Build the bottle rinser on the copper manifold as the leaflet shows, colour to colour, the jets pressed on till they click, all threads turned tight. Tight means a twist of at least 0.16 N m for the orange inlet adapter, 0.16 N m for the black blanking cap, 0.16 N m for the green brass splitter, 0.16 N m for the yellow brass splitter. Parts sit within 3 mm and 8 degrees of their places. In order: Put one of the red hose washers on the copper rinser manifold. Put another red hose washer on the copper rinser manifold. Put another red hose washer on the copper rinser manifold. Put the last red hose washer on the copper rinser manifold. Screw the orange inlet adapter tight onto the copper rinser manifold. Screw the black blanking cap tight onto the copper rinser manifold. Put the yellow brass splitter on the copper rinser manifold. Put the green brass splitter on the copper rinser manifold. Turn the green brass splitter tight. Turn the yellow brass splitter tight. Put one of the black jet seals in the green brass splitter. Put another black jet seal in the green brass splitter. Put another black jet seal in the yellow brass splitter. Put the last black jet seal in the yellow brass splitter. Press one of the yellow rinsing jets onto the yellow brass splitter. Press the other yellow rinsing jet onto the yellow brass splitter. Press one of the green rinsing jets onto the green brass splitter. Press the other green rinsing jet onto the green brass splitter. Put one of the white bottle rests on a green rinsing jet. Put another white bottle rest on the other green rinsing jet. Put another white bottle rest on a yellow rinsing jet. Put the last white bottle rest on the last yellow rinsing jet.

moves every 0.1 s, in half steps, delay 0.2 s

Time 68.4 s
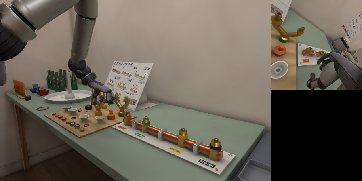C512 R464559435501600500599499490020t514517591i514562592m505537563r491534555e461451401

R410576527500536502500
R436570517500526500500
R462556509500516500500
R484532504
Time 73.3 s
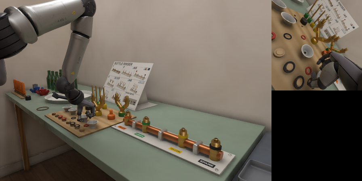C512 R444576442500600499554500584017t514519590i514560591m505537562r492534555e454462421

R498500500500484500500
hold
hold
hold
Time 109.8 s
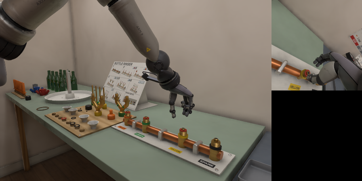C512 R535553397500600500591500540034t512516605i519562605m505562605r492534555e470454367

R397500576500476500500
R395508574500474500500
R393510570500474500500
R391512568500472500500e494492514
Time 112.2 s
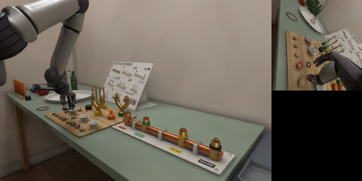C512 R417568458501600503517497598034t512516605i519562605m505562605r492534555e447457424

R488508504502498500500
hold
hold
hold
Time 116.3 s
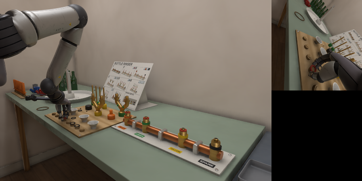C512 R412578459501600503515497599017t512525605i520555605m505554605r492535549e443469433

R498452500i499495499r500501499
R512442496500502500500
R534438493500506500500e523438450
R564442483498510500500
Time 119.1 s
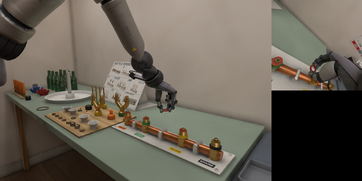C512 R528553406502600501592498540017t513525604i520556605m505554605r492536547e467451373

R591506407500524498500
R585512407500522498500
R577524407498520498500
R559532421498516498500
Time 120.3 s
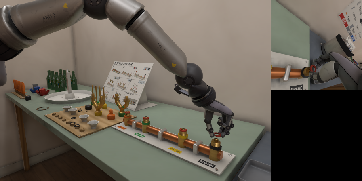C512 R558562374502600500599498512017t512525604i520555605m505554605r492536547e477471367

hold
R496496502
R496496504
hold
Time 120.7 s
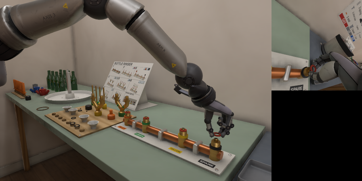C512 R558562374502600500599498512017t513525604i520555605m505554605r492536547e477471367

R498498502
hold
hold
R498504496508500512500
R500508492516500522500
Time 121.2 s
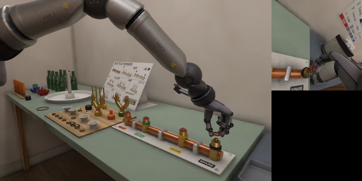C512 R558562375502600500599498512017t513525604i520555605m505554605r492536547e477471367

R500510492514500520500
R498510494
R496510500
R498510500
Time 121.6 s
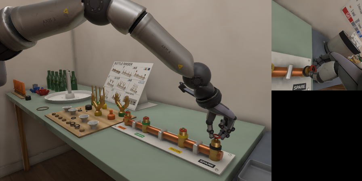C512 R558564374492599507599507512017t513525604i520555605m505554605r492536547e478475366

R498510500
R498510500
hold
hold
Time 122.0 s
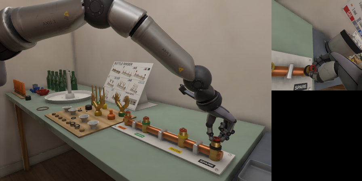C512 R558565374492599507599507512017t513525604i520555605m505553604r492536547e478477365

R496506500
hold
hold
Rt500506499i500497500m500498500
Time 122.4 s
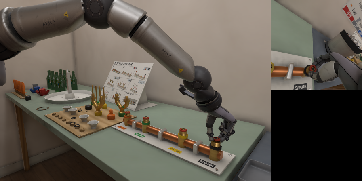C512 R558565374492599507599507512017t513525604i519555605m505553604r492536547e478477365

Rt500501500i500499500m500499500
Rt500499500i500502500m500502500
Rt500498500i500503500m500503501
Rt500497500i500505500m500505501
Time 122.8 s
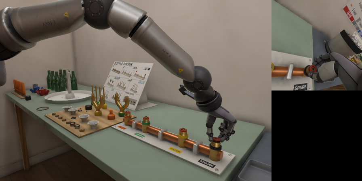C512 R558565374492599507599507512018t513523605i520555605m505553603r492536547e478477365

Rt500494500i500505500m500508502r500499502
Rt500494499m500511502r500498505
Rt499496499m500507501r500498506
Rm500502501r500499505
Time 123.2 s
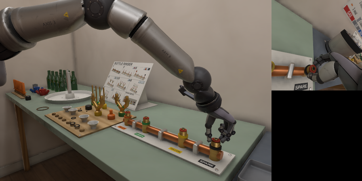C512 R558566374492599507599507512028t513519605i520561605m505558604r492536548e478477365

Rr500500504
hold
hold
R498486500t500491500i500509500m500509499
R498472500m500509499
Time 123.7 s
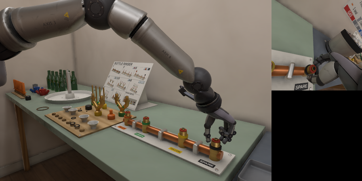C512 R558566374492599507599507512033t513516604i520562605m505562605r492534555e478478365

R498454502m500507500e494470508
R494442504500498500500i500503500e490458510
R482432520500492498500
R461432535500484500500
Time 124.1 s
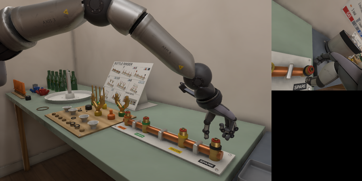C512 R558563374492599507599508512049t512508604i520570605m505571605r492534555e478475365

R437444559500474498500
R419462577498466498500
R409480591498458498500
R404490595498454498500
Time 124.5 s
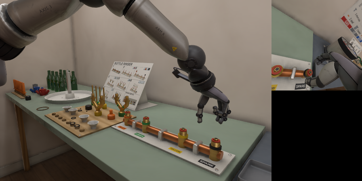C512 R553551379492599507598507521051t512507604i520571605m505571605r492534555e474462366

R406496595498452498500
R409498591498452498500
R413500589500450498500
R415502585500450498500
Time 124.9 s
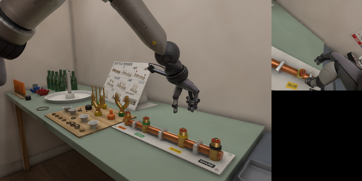C512 R536549395493600503589505546051t512507604i520571605m505571605r492534555e468453364

R417506583500450498500
R419506581500450498500
R419506579500450498500
R419506579500450498500
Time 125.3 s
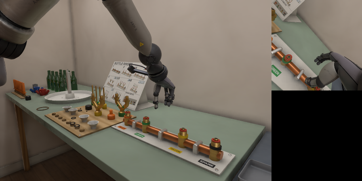C512 R521550411494600500571504571051t512507604i520571605m505571605r492534555e467451363

R419506579502450498500
R419508581502450498500
R419508581502450498500
R417510583502450498500
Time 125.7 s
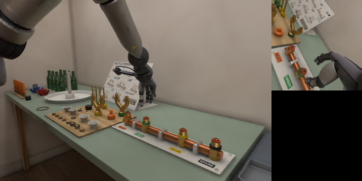C512 R507551425496600498545503589051t512507604i520571605m505571605r492534555e468452365

R413512585502450498500
R409516589502452498500
R407520591502452498500
R407524591504456498500
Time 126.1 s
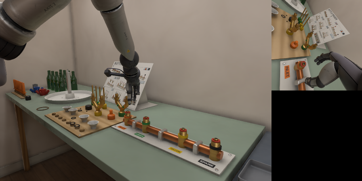C512 R492553440498600498516502599051t512507604i520571605m505571605r492534555e470455371

R411534587504460500500
R419544579504466500500
R441548557502474500500
R465544533502484500500
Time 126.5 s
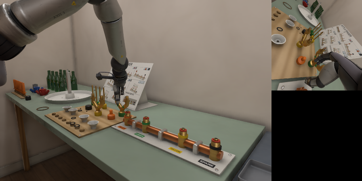C512 R476557456500600499488501599051t512507604i520571605m505571605r492534555e472460383

R486530514
hold
hold
R498498500
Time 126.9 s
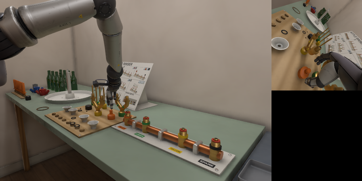C512 R468565464499600500475500597051t512507604i520571605m505571605r492534555e474467391

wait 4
R498498498
hold
hold
hold
R500504500500498498500
R502512502
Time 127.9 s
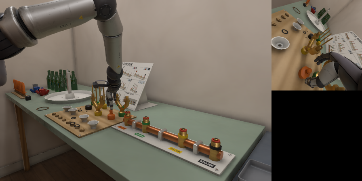C512 R468566464499600500476500597051t512507604i520571605m505571605r492534555e474468391

R500526502
R500536500
R498544500
R498544500
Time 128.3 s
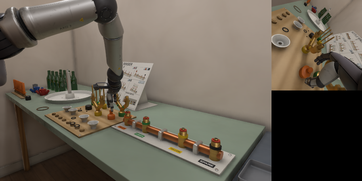C512 R469569464500600500475500597051t512507604i520571605m505571605r492534555e475470392

R498540500
R498530500
R498516500
hold
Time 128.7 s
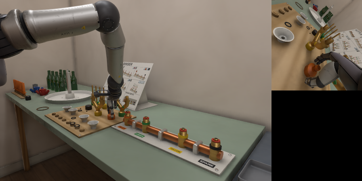C512 R469577464500600500475500597051t512507604i520571605m505571605r492534555e476476393

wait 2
Rt500507500i500495500m500495500
hold
Ri500495500m500495500
Rt500504500i500495500m500495500
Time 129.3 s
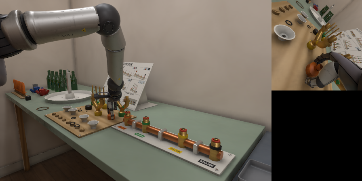C512 R469578464500600500475500597049t512508604i520570605m505570605r492534555e477478393

Rt500504500i500495500m500495500
Ri500495500m500495500
Rt500503500i500495500m500495500
Ri500498500m500498499
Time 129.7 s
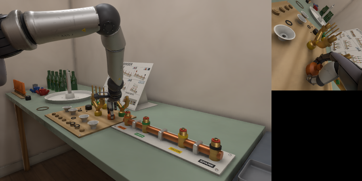C512 R469578464500600500475500597036t513515604i520563605m505563605r492534555e477478393

Rt501515498i499494499m500494498r500500499
Rt502525493i499489497m500490496r500500497
Rt503528491i499487496m499488495
Rt503528491i499485496m499485495
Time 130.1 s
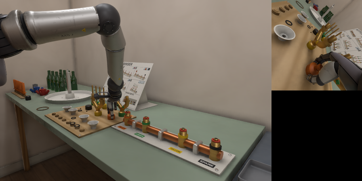C512 R469578464500600500475500597032t513517604i520561605m505561605r492534555e477478393

Rr500500498
Rt502527491i498485496r500500498
Rr500500498
hold
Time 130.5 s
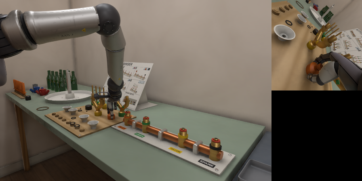C512 R469578464500600500475500597030t513518604i521560605m505561605r492534552e477478393

R498492500r500500498
R498480500
R498466500
R498452500r500501498
R506440492
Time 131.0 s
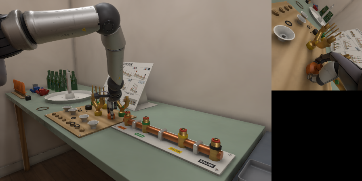C512 R469577464500600500475500597030t513518604i520560605m505560605r492534549e476477393

R520434478500498500500
R541436459500492500500
R563442439500488500500e503474424
R577452425498486500500e505488416
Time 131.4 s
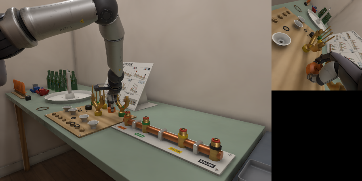C512 R470568463500600500474500597030t513518604i520560605m505560605r492535547e475470390

R581462421498488500500e505502418
R571480431498490500500e505512434
R551504451500492500500
R528514472
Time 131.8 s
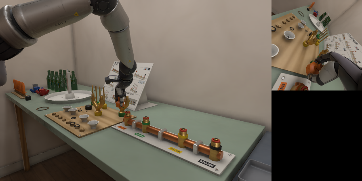C512 R483559451500600500467500594030t513518604i520560605m505560605r492535547e476467375

hold
R502504498
hold
hold
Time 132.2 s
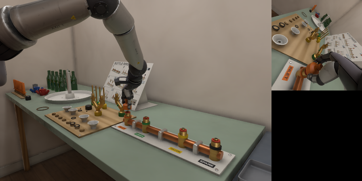C512 R490560444500600500464500593030t513518604i520560605m505560605r492535547e477471370

hold
R498508500
R500518500502500500500
R500526500
R500526500
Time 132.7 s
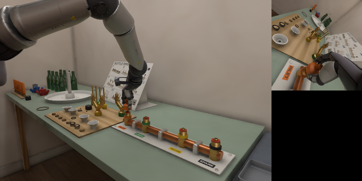C512 R490560444500600500464500593030t513518604i520560605m505560605r492535547e477471370

R498522500
R496516500
R498508500
R498504500
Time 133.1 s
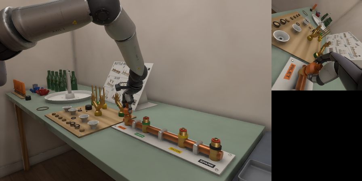C512 R490565444500600501464499593030t513518604i520560605m505560605r492535547e478474371

hold
hold
R500504500500508500500
R500504498500520500500
R500504498500540500500
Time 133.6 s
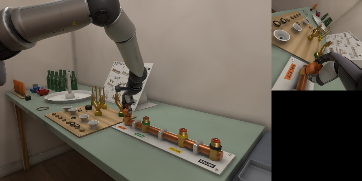C512 R490566444500600501464499593030t513518604i520560605m505560605r492535547e478475371

R500504496498560500500
R502504494498580500500
R502504494500598500500
R502504492500612500500
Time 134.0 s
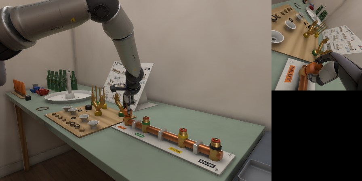C512 R490566444500600501484499599030t513518604i520560605m505560605r492535547e477472370

R500504492500624500500e469444590
R498506492498628500500t501528490r500501500e462456607
R494506494498630500500e458470617
R492506496498630500500
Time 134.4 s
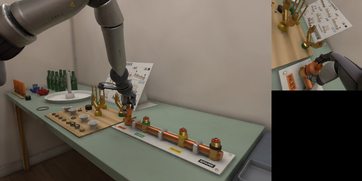C512 R490566444500600502547498588030t513518604i521560605m505560605r492535547e473461381

R488506498498630498500e454498611
R488506498498630500500e461514593
R488506498498630500500e475528574
R488506498498632502500
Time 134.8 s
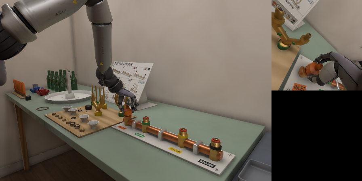C512 R490566444501600501596498528030t511518604i521560605m505561605r492536547e465456401

R490504500500632502500t504526491i497484496m501485495
R492504500500630502500
R494504500500630502500
R496502500500630502500
